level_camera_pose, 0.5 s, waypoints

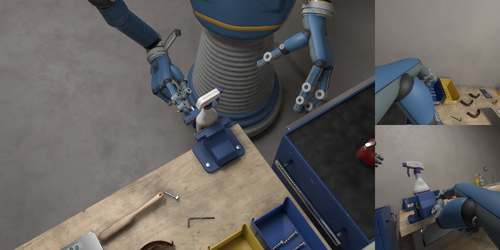R -40 1549 899, 67 50 -55, -32 -47 -82, 0, tips 56 124 151, 56 180 191, 9 65 103, -18 60 95. L 243 1144 719, -65 64 -42, -53 1 85, 154, tips 27 18 196, 37 -167 198, 7 -167 200, -23 -169 194. Camera 2448, -3 89 46, 100 3 0
R490887475567550445468453418000t500500500i500500500m500500500r500500500 L561786430435564458447501585154t500500500i500500500m500500500r500500500

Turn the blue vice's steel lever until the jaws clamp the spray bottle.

R489888475567550445465456417000t501500500i483494503 L560786430435564458447501585154t500499501r500501500
